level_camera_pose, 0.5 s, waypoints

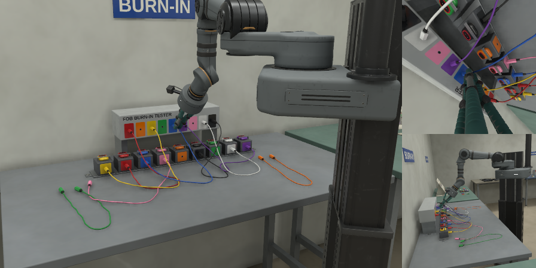R -92 377 1511, -37 73 58, 38 68 -62, 7. Base. Camera 526, 0 26 96, 100 0 0
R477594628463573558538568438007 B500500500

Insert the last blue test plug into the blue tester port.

R475594632462571559539570440000
